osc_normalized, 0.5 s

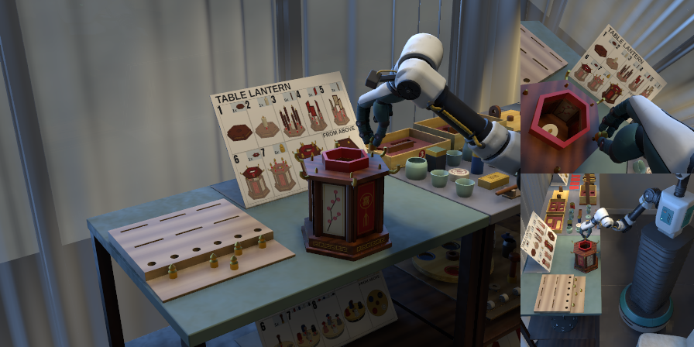R 444 -396 215, 3 -8 -100, 77 -64 8, 6, tips 15 36 124, 23 57 125, 6 56 125, -10 42 57, -22 41 52. Base. Camera 282 829 611, 30 -88 -36, -95 -31 -5

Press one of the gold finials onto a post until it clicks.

[-0.001, -0.003, -0.023, 0.000, 0.000, 0.000, 1.00, -0.007, 0.014, -0.004, 0.000, 0.000, 0.000, -0.004, -0.008, -0.002, 0.000, 0.000, 0.000, 0.000, 0.000, 0.000, 0.000, 0.000, 0.000]
